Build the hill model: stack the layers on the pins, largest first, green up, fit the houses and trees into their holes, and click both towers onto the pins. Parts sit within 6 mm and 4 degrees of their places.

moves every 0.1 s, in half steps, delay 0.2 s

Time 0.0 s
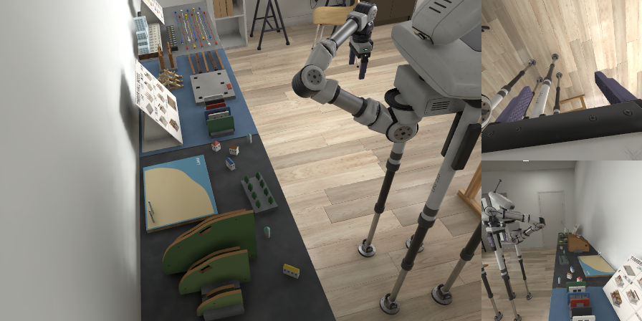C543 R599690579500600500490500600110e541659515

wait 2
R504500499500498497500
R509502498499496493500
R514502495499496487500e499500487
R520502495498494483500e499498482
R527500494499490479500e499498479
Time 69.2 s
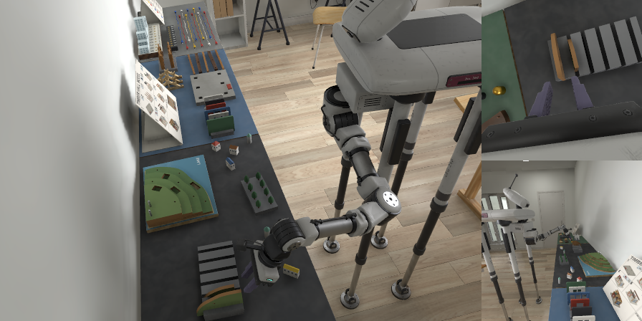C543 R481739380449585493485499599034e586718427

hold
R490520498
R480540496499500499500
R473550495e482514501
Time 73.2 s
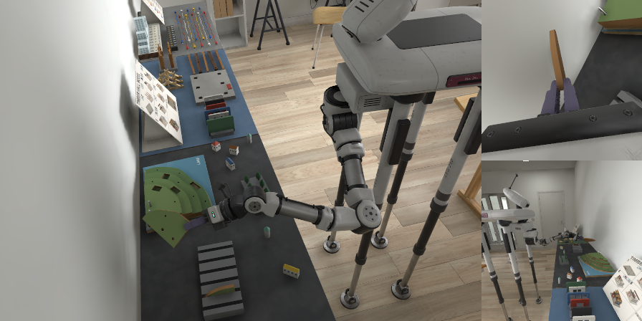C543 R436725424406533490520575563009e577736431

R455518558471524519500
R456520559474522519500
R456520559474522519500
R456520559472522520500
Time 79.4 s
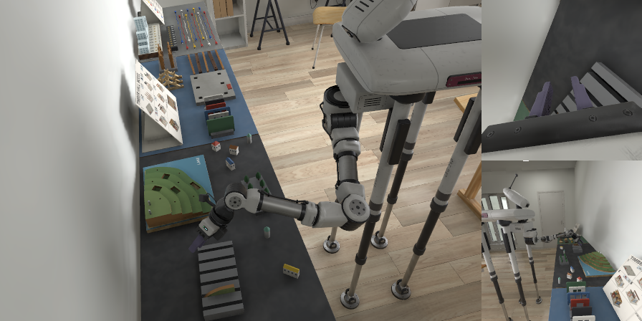C543 R442743415439576476536553577034e565725428

R526502460518474478500
R524502461519472477500
R524502461518472475500
R526502463517474477500
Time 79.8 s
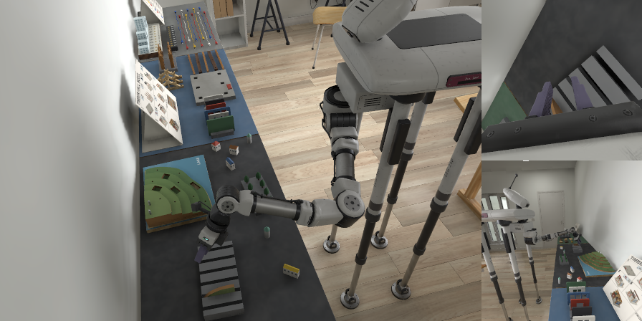C543 R447744407456587477528537589034e560719427

R528500463517474477500e469466502
R528500463518472478500e463462501
R526500463518472478500
R526502463518474478500
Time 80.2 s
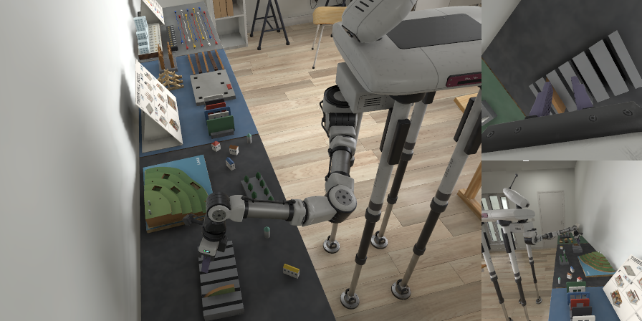C543 R452744400476595482515522596034e554712427

R525500466518474475500
R525500466517474477500
R524506467515474478500
R522512471515476481500
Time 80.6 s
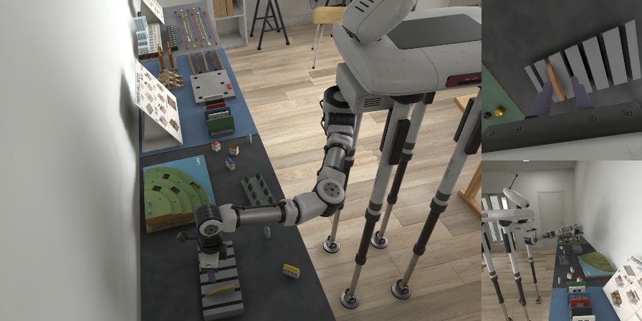C543 R457744392494600492499508600034e545706428

R518524481512484486500
R512532489506490492500
R506526495
hold
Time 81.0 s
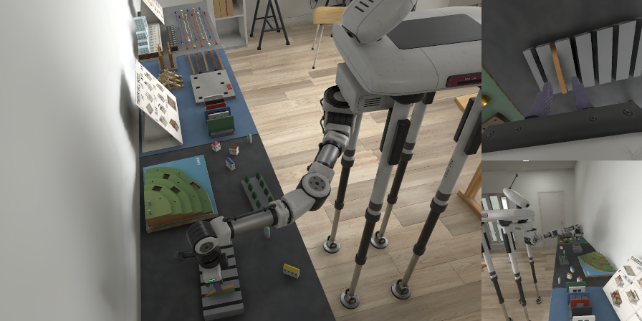C543 R461748387506600502485499599034e535703432

hold
hold
R503518500500502500500
R503534500
R503540500
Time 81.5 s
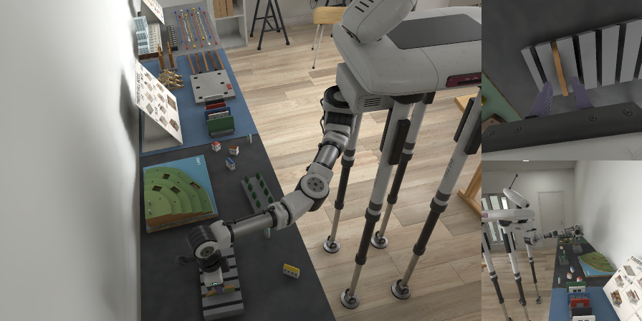C543 R461750387507600502484499599034e534704433

R501532499
R503520500
hold
R499500501
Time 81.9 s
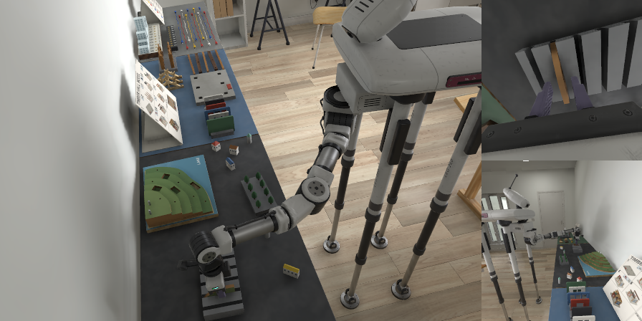C543 R462757387507600502485499599034e535708432

R500500500500500500466
hold
hold
hold
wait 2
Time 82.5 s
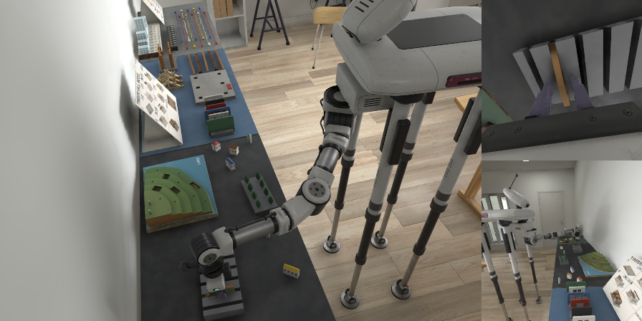C543 R462758387507600502485499599034e535709432

hold
hold
R500496500
R500468500
R499436501e500462500
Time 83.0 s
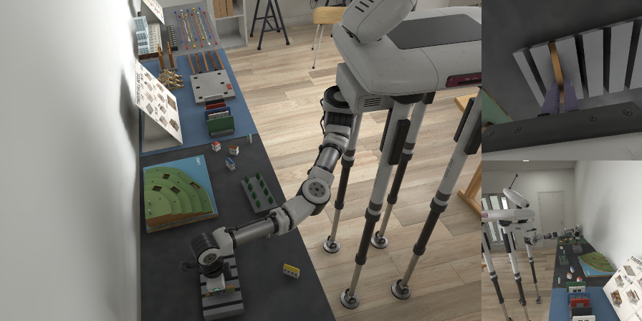C543 R462758387507600502485499599009e535709432

R494406505497502503500e499446496
R488398511494506503500
R476414527487514509500
R461438544480522513500
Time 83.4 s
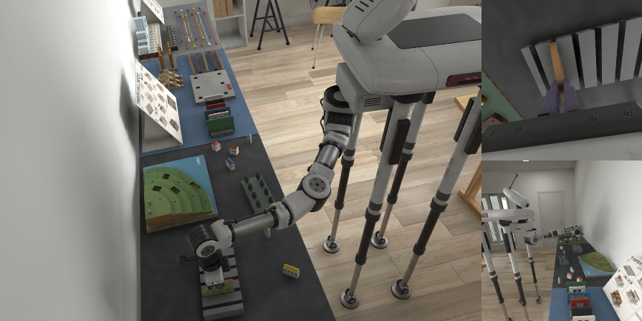C543 R462747387506600501485500599009e535702432

R455466552477526516500
R451482553477526516500
R452496555477526516500
R451500556475528517500e519512491
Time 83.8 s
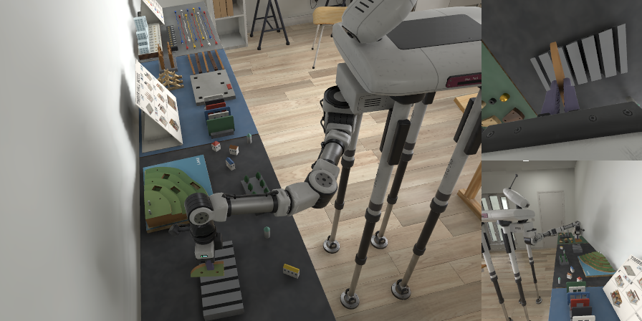C543 R455733395498599488498512599009e539698430

R451500556475526517500e516508494
R452502555475526517500
R451504556475526517500
R451504556475528517500
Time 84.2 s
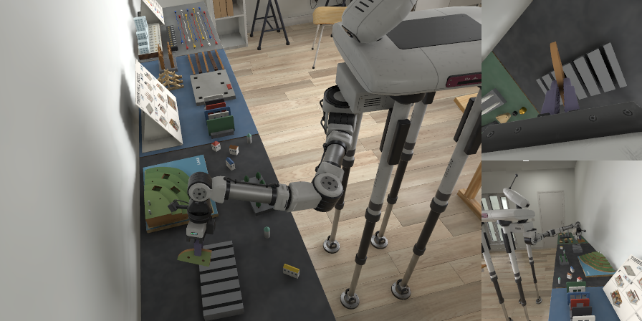C543 R446732406483595473513530595009e543701429

R452504557477528516500
R452504557477526516500
R451506559475526517500e494512503
R449506560475526517500e494508503
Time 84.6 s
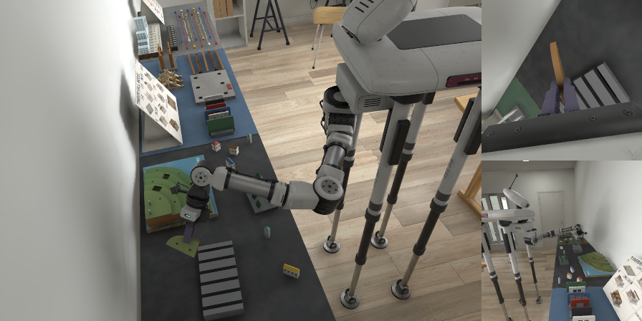C543 R436733417466586462526548584009e544704429

R451504559475528517500
R452504560475528517500
R452506560475526517500
R452506560475526517500
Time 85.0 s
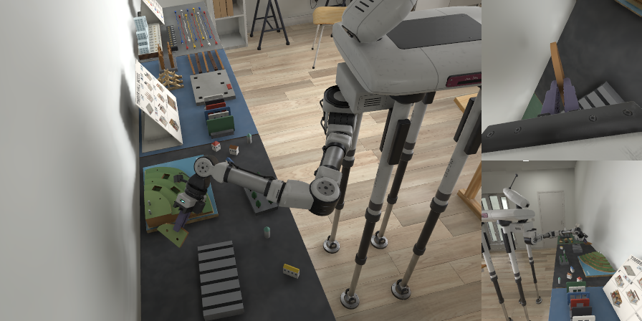C543 R426734429449574456533565569009e542706429

R452506560474526516500e483512508
R452506563474528516500e483510508
R454506562475526517500e481512509
R454506562475526517500
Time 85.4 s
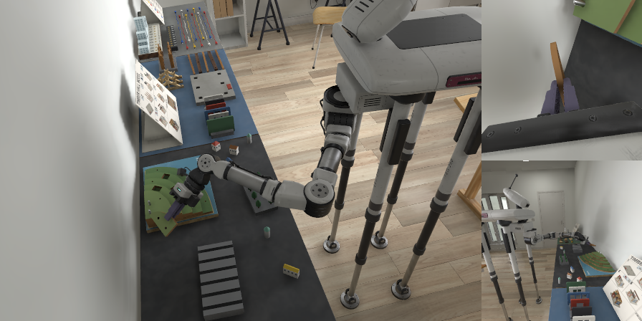C543 R416735442433559455536579549009e539709431

R452504563475526517500
R453504565475528517500
R456508562477526516500
R461510555478524515500
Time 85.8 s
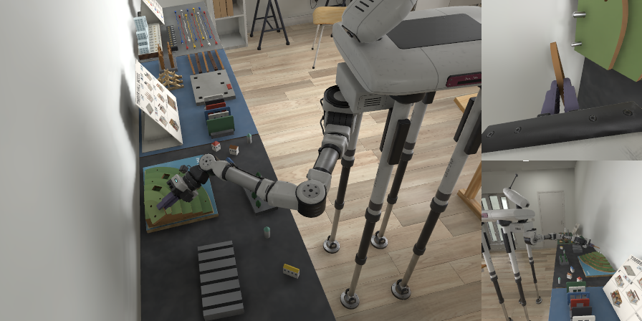C543 R407736454419542460533590528009e534712433

R470520544483518511500
R480526529488512508500e490518509
R491520514
R498506504499502501500
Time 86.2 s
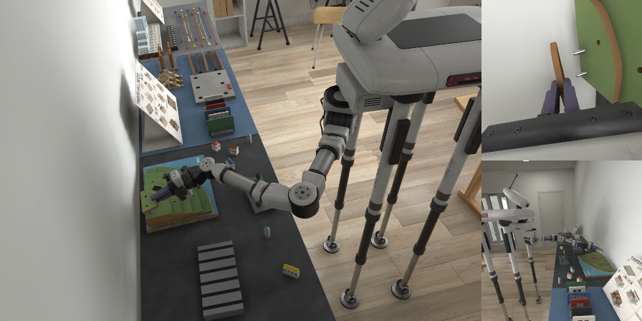C543 R399738466409528468527596509009e530717436

R500500500
hold
hold
hold
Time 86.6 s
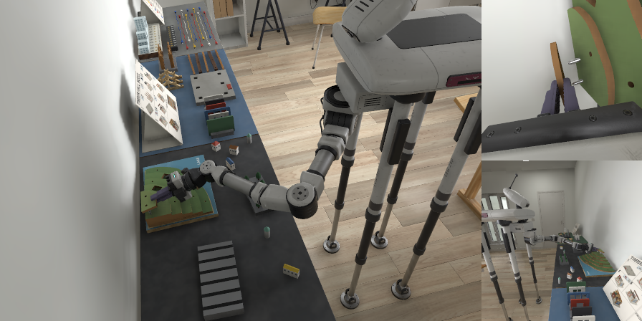C543 R398741467408526470525597506009e529718437

R504510499500500503500
R507518496
R504524496500500503500
R501516499
R500512500
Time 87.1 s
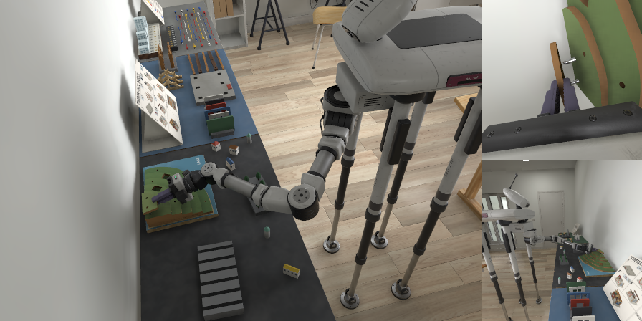C543 R399743467408525470524597506009e530721437

R500504500
hold
hold
R500500500500500500521
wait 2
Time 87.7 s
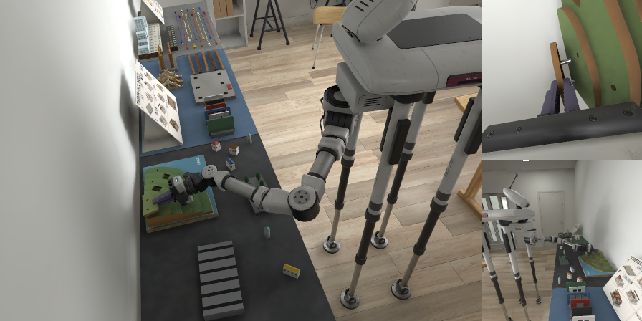C543 R398745467408524470523597506009e530723437

hold
hold
hold
R507500502
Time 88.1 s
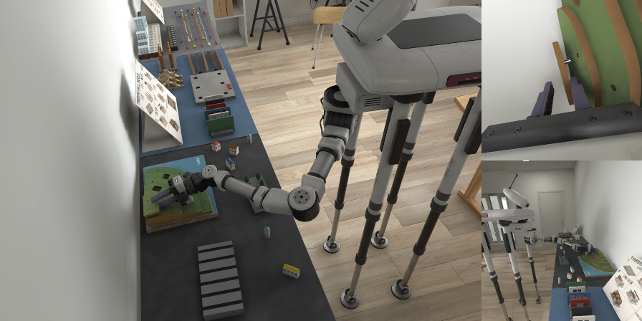C543 R398745467408524470523597506030e530723437

R520498506
R535498511
R543500515
R543484515
R531454513501500499500e513470485
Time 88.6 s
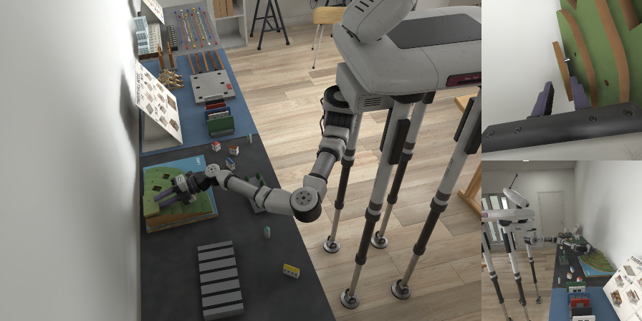C543 R402745468408524470523597506030e533723436

R533434521507496496500e503454486
R551436543517492489500
R568448562525488483500
R576458571529486479500
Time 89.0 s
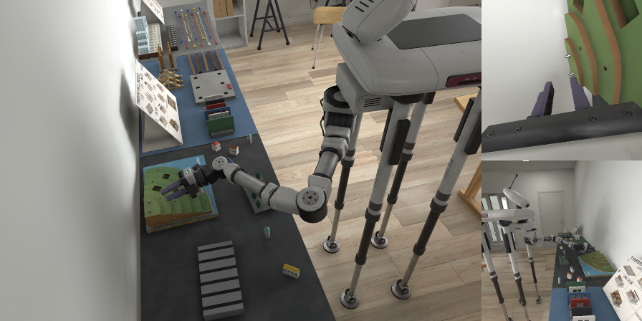C543 R410738471408526470524597508030e536719434

R580466576532486479500e473482512
R582468577532484479500e465484516
R582466577532484479500e458486519
R580466578534484477500e452490522
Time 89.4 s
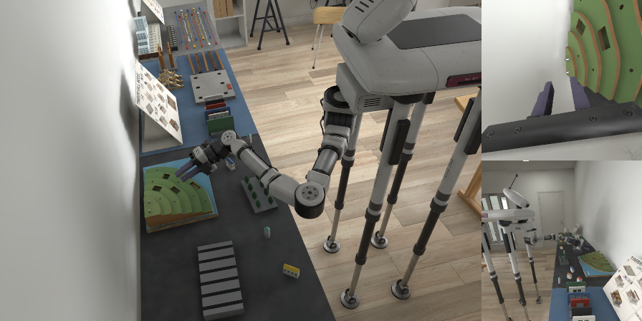C543 R425728485415543469535589528030e533714434

R580468578534484477500e446488530
R579468580532484479500e451456523
R577472581532486479500e458424522
R574478581532486479500
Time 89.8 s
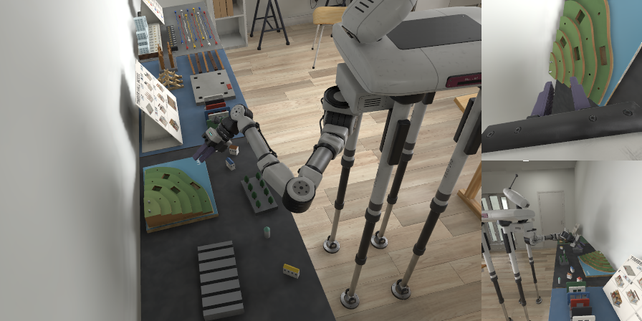C543 R441722500426562473543574551030e524711438

R572482581534484477500e475398523
R567492585534484477500e486380521
R564500585532484476500e490384525
R557516592534486477500e480432532
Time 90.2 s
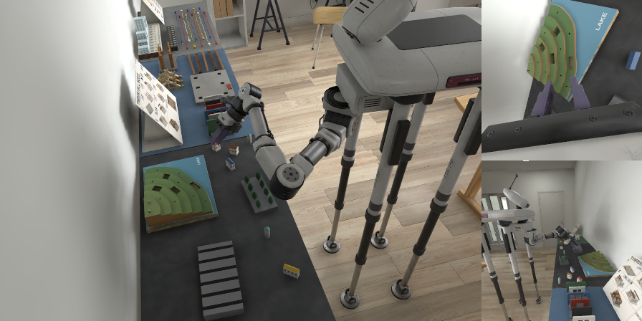C543 R457717516438577481547554570030e517698443

R544534592534486477500e472462534
R533556592532486479500e457504539
R516574588531486480520e449540539
R501590581526488484500e449562536
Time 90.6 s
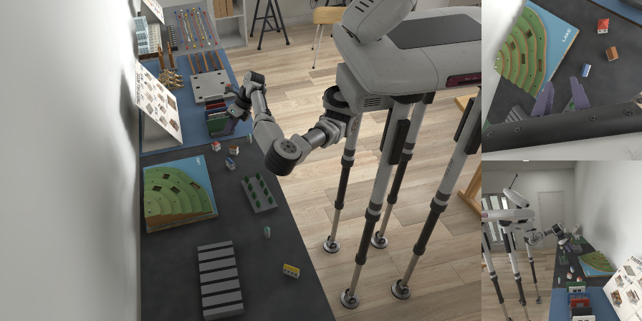C543 R468720533452588493545531584030e513680449

R493594572522490485500e455566536
R492592565520492487500e465566530
R492582553517494489500e475562523
R494568538512496495500e484548515
